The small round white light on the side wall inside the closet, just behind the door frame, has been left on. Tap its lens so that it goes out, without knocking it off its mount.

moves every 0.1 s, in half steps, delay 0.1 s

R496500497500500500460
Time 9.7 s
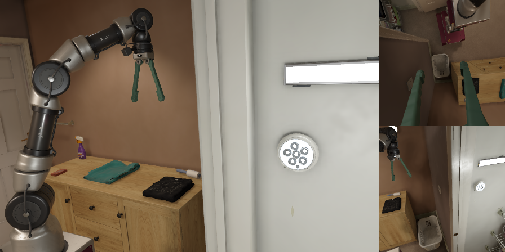C512 R461524490501600500409501541096e392499453

R500500487502500499460
R502504477503502496460
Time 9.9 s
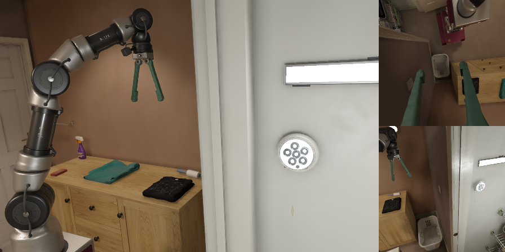C512 R461524490501600500409501541094e392498453

R505506455507504492460
R508508431513506489460
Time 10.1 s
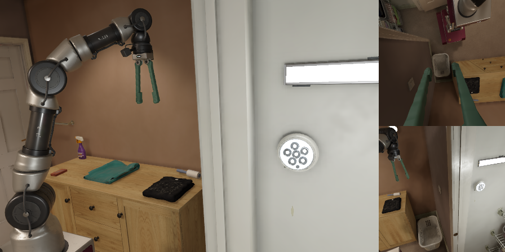C512 R461525488503600502409502542049e390498452

R514512411517510485460
R520516396520512481500
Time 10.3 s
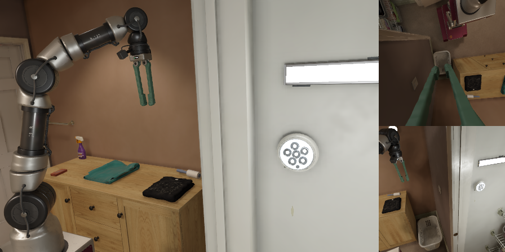C512 R462526480507600507410503544006e385497449

R523516393520512481500
R527516391519512480500
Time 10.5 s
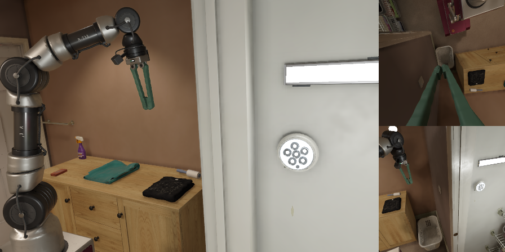C512 R465527469515598514413506549000e377495445

R531518391519512480500
R532518393518512482500
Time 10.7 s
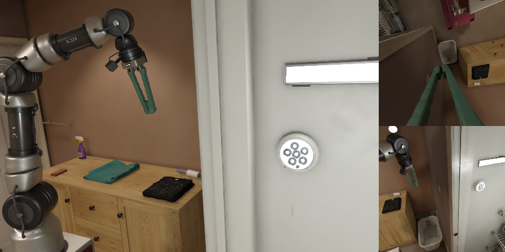C512 R468529457523595521416508553000e372495443

R535518394518512482500
R540518396517512480500
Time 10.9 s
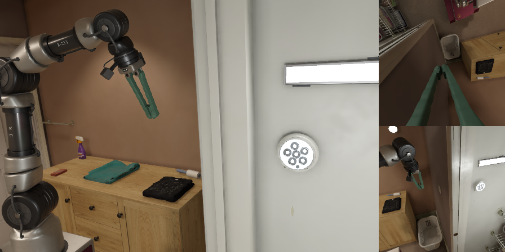C512 R471531449528593525418509556000e371495442

R543520397519512480500
R544520398519512480500
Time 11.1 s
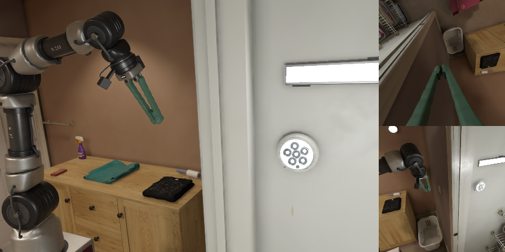C512 R476533436538587532422512562000e372495440

R549520400518512482500
R552520403518512482500
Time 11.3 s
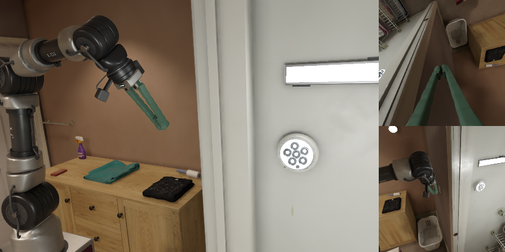C512 R481535425546581536426512566000e376495438

R559520406519514480500
R561520407519514480500
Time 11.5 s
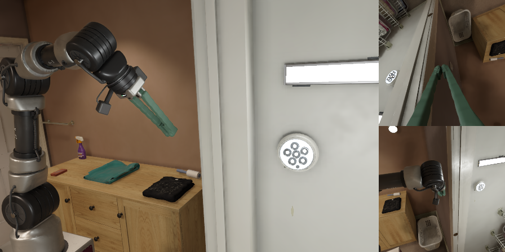C512 R488538415552575540429512570000e382496435

R565520410520512481500
R573522413520512481500
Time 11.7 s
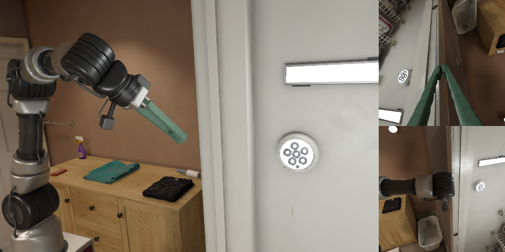C512 R494540405559568543433512574000e389498431

R578522419519514480500
R580522427519514480500
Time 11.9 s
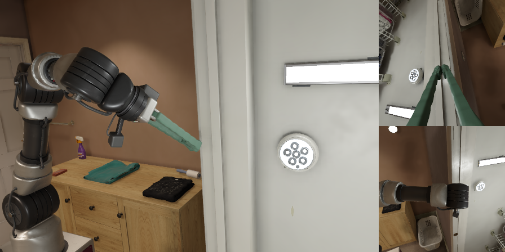C512 R503542396565561545437510577000e398502425

R585520433519512480500
R593520441521512479500
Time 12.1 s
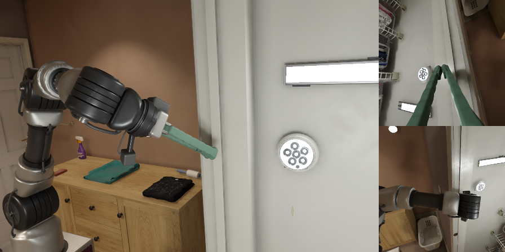C512 R511545389572552546442509581000e405506419

R599520451521514479500
R600518462519514480500
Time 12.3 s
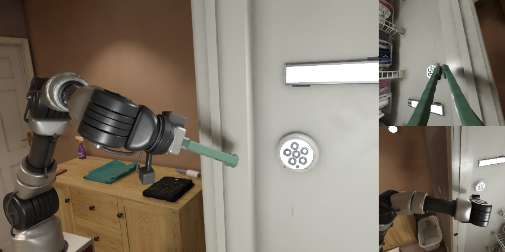C512 R522547383577544547445506584000e412511412

R596514477517512480500
R589512490516510483500
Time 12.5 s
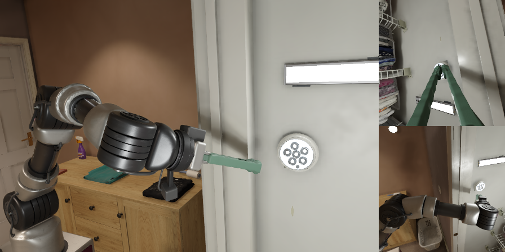C512 R532549379582535546450504586000e418517407

R573508500514510487500
R556502506510508488500
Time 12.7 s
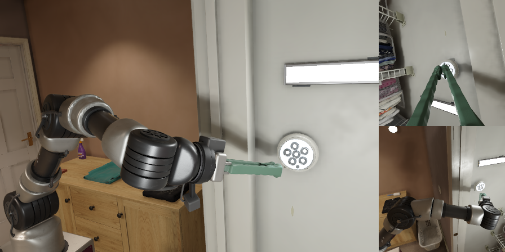C512 R541551378585528545452502588000e423522404

R540498509507506492500
R526500507505504496500
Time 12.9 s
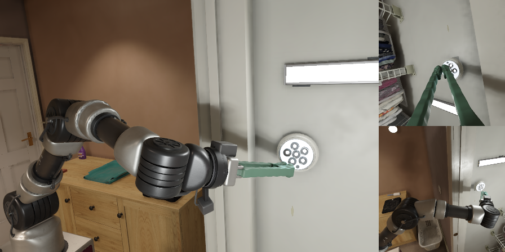C512 R547551379587523544455501589000e426525403

R514500502503502496500
hold
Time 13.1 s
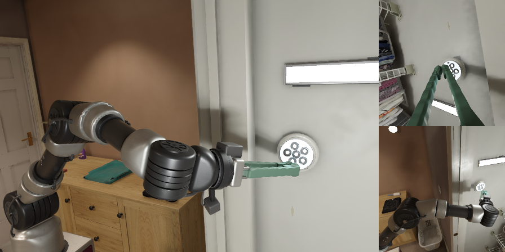C512 R549551380587522544455500590000e427526403

hold
R499498498
hold
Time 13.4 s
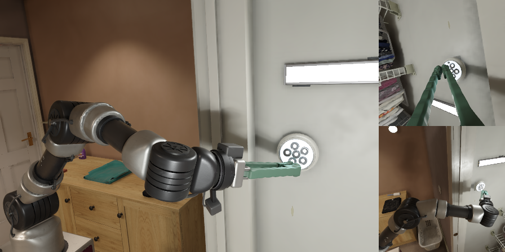C512 R549551380588521543456500590000e427526403

R504496500
R511492504
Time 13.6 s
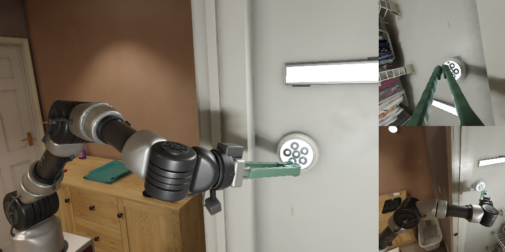C512 R549551380588521543456500590000e427526403

R516488510
R518486514
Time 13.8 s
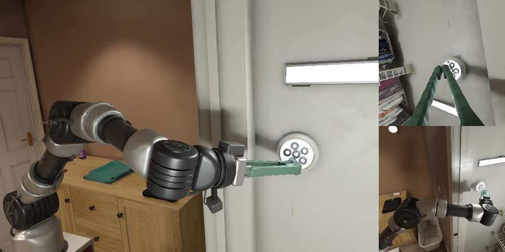C512 R550551381588521543456500590000e427526404

R515490513
R510494511
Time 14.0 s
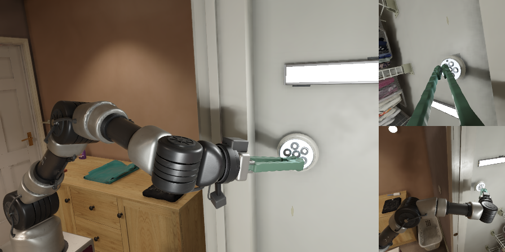C512 R552549383588521543456500590000e428526405

R506496508
R505498506
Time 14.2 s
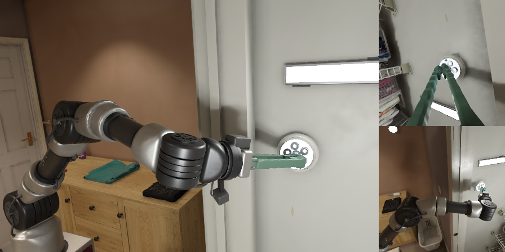C512 R553549384588521543456500590000e428526405

R504500505
R504500503
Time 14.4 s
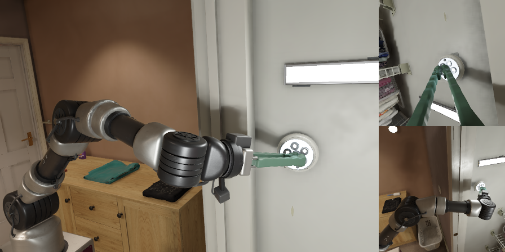C512 R554548386588521543456500590000e429526406

R502498504
R503498505
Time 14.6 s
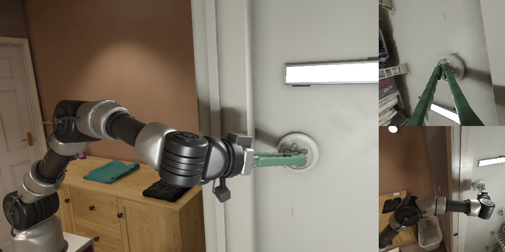C512 R554549386588521543456500590000e429526406

hold
R502498499
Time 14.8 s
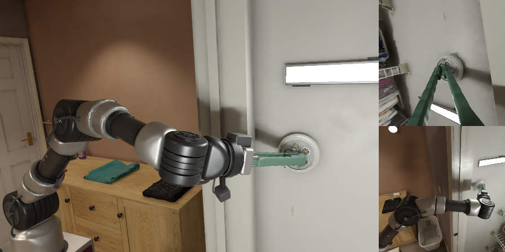C512 R554548386588521543456500590000e428526407

R495498489
R489500477
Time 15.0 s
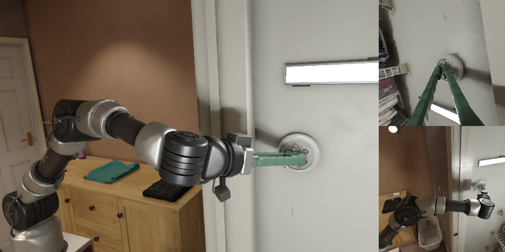C512 R554548386588521543456500590000e429526407

R480500463
R469498451500500500540
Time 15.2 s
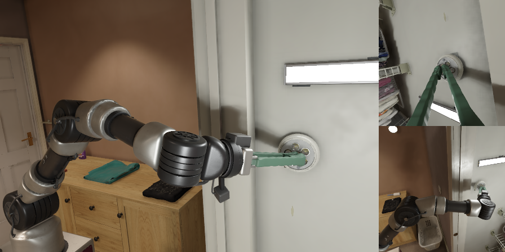C512 R553548385588521543456500590000e428526405

R458496447500500500540
R450492449500500500540
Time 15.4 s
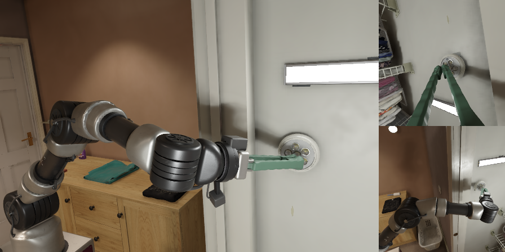C512 R551548382588521543456500590000e427526403

R447490455500500500540
R448490459500500500540
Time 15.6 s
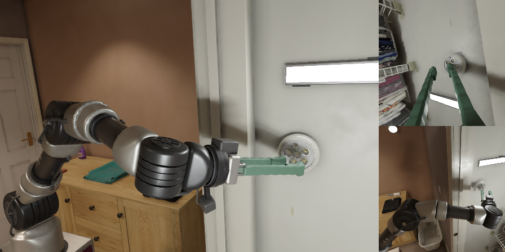C512 R545548375588521543456500590040e425526401

R456492466502500499540
R466492472
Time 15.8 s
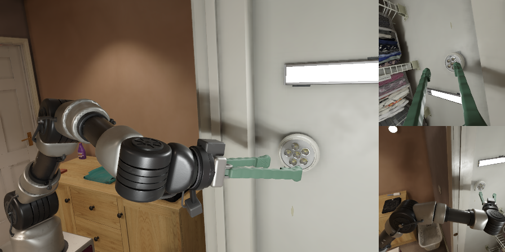C512 R539547371588521543456500590074e422524400

R476494483
R486496489
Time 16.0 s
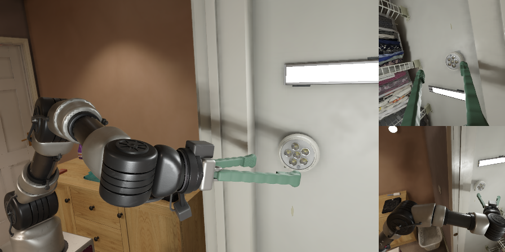C512 R536546368588520543456500590095e420523398

R494498492
R499498494
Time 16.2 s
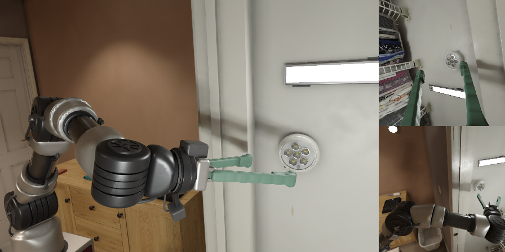C512 R534546367588520543456500590095e419523398

hold
hold
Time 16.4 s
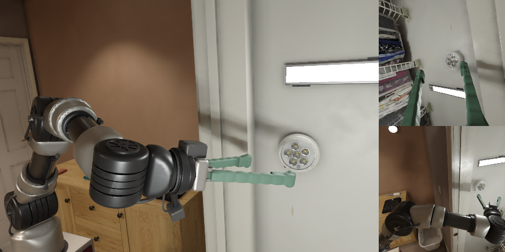C512 R533545367588520543456500590095e419523398

hold
hold
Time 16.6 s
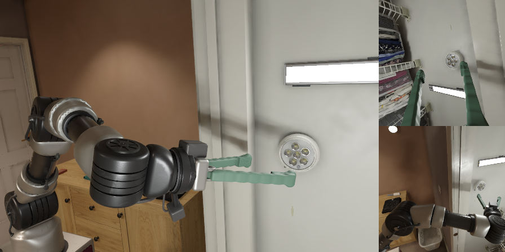C512 R533545367588520543456500590095e419523398

R500500496
R499498494
hold
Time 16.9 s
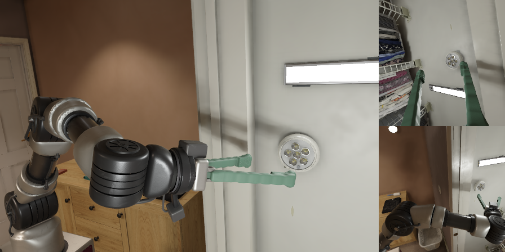C512 R533545367588520543456500590095e419523398

R501498493
hold
